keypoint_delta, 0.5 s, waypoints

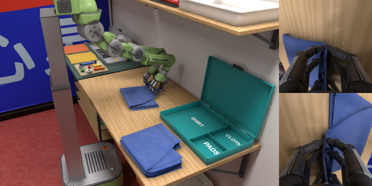R 98 888 1612, -40 91 -15, -85 -42 -32, 0, tips 18 -8 143, 18 8 143, -18 9 144, -18 -8 143. L 52 887 1736, -39 91 -15, 85 42 32, 2, tips 18 10 144, 18 -8 143, -18 -9 143, -18 7 143. Base. Camera 920, -1 48 87, 100 1 0

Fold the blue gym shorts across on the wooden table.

R499498500510504503509505503t500519490i500472483m500471483r500528483 L499498500504502502512507505t500478488i500531481m500531481r500470482 B500500500
